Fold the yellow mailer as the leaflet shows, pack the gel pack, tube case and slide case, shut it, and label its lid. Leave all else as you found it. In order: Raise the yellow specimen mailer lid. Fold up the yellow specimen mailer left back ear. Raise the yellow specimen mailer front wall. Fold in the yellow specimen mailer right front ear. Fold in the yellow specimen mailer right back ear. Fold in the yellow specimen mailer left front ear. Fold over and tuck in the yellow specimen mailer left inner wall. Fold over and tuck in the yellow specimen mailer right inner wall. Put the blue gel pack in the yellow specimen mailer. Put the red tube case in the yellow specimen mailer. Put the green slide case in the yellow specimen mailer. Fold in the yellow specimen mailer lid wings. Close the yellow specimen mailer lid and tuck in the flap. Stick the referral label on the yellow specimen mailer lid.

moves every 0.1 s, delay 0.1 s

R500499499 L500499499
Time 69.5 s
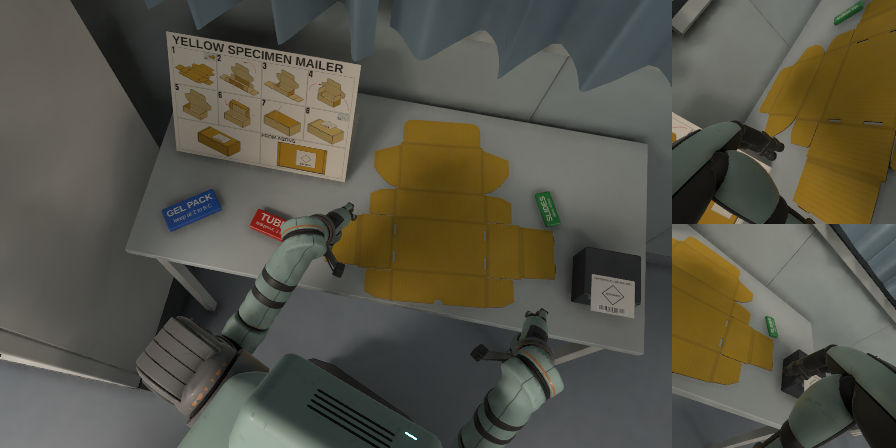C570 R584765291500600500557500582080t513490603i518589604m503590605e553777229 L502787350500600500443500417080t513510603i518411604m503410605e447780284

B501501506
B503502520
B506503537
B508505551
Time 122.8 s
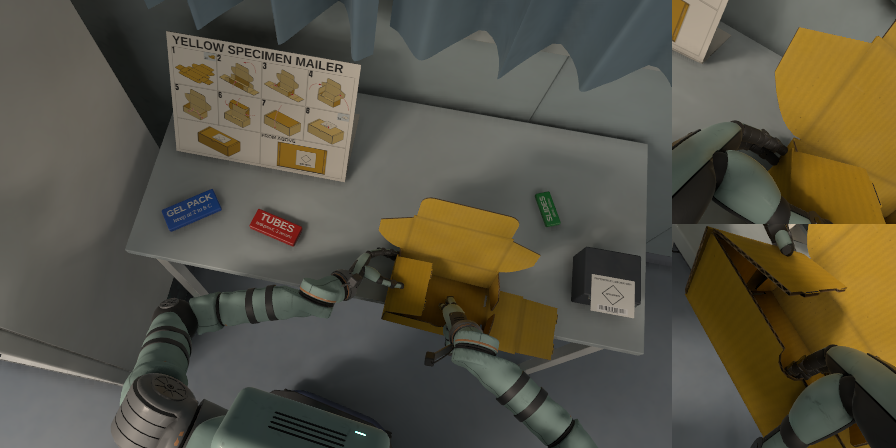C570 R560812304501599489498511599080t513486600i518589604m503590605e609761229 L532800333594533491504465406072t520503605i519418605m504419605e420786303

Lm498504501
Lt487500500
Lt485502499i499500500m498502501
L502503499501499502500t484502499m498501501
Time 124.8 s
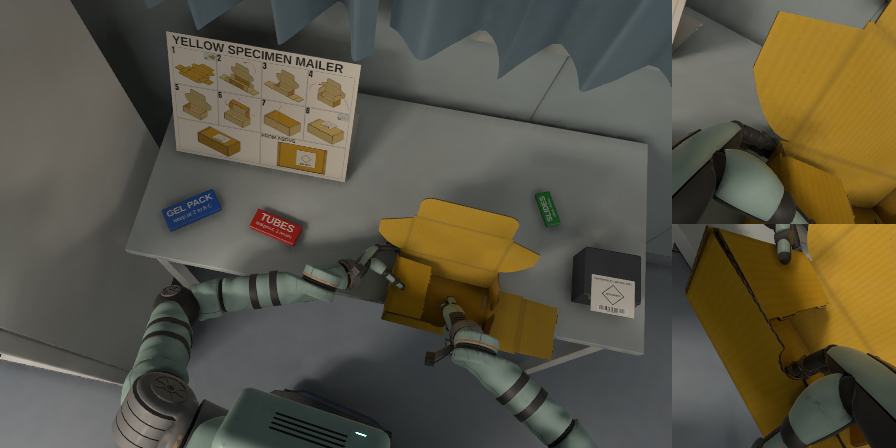C570 R560812304501599489498511599080t512486600i518589604m504590605e609761229 L536801335592531476489460409080t511510602i518413605m504412605e421780310

Rt501500500 L498500496492500502500t496493501
L498503494495499502500t498494501
L499505494500497502500t504496501
L500506495503496502500t500497500
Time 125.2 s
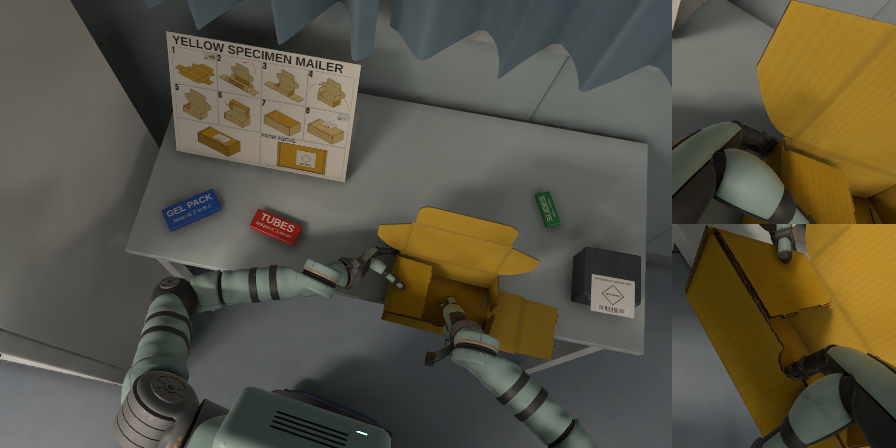C570 R560812304501599489497511599080t513486600i518589604m503590605e609761229 L536802333592530475492453412080t512506603i518412604m504411605e421779311

L499505497t499498500m499501500
Rt500501501 L499502499502499501500t495498500m499502500
Rt500502502 Lt499498500
Rt500503502 Lt496498500i500502500
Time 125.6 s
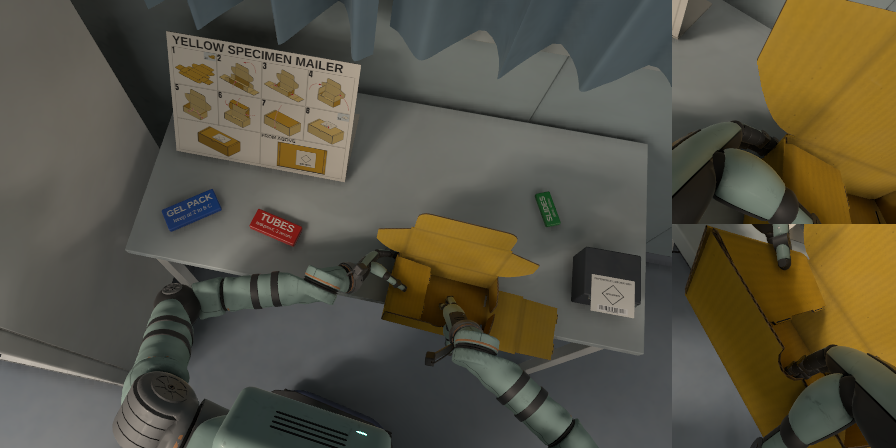C570 R560812304501599489497511599080t513486601i518589604m503590605e609761229 L536803333592532477494455411080t515506603i518412604m504412605e422781309

Rm501496502 L499501499t495498500
L499502498499499500500m499502500
R500504497 L498502497498499501500i499501500
R499496493t499499500 Li499502501
R498485490t499500500i500499500m501495502 Li499503501
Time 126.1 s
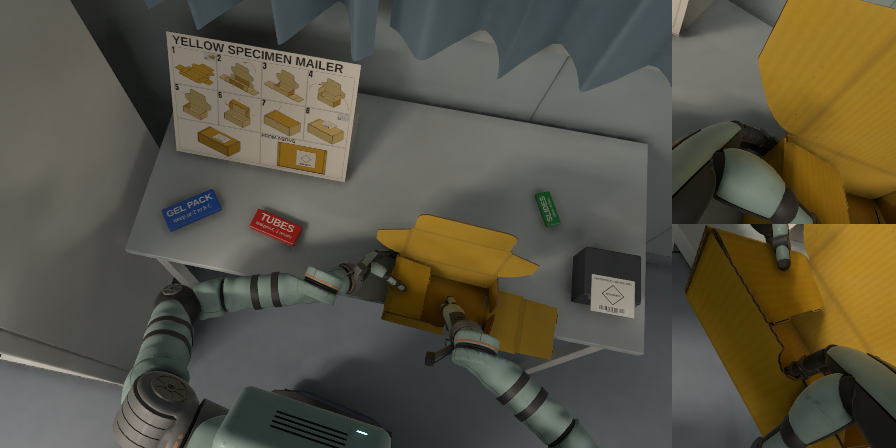C570 R560812304501599489497511599080t513488602i518589604m504590605e609761229 L536803333592531477494453412080t515506603i518414604m504411605e422781309

R498467490t500502501 Lt496497500i500499501m499503501
R499455492499498500500t500503502i500498501m499500499 L498500498
R494458497500492500500 Lt498497500i500498499
R488465503501485500500t500503501i500498501 Li500499500
